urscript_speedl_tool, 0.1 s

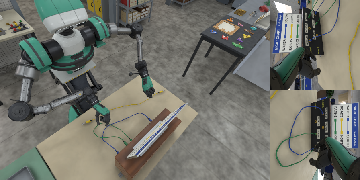R -121 865 410, -7 78 -62, 99 0 -11, 19, tips 15 23 124, 15 71 126, 7 44 74, -10 40 66, -22 39 60. L 196 849 647, 62 78 -10, 15 2 99, 19, tips 15 -23 125, 16 -71 126, 6 -44 74, -10 -40 66, -22 -39 60. Base. Camera 991, 7 78 62, 100 -9 0

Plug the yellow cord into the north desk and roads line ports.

speedl(in_tool([0.043, -0.075, 0.003, 0.41, -0.02, 0.56]), a=5) # right
rq_move(205) # right
set_thumb([0.000, 0.000, 0.000]) # right
set_index([0.000, 0.000, 0.000]) # right
set_middle([0.000, 0.000, 0.000]) # right
set_ring([0.000, 0.000, 0.000]) # right
set_little([0.000, 0.000, 0.000]) # right
speedl(in_tool([-0.034, 0.096, 0.073, -0.35, -0.06, -0.33]), a=5) # left
rq_move(205) # left
set_thumb([0.000, 0.000, 0.000]) # left
set_index([0.000, 0.000, 0.000]) # left
set_middle([0.000, 0.000, 0.000]) # left
set_ring([0.000, 0.000, 0.000]) # left
set_little([0.000, 0.000, 0.000]) # left
set_base([0.000, 0.000, 0.00])
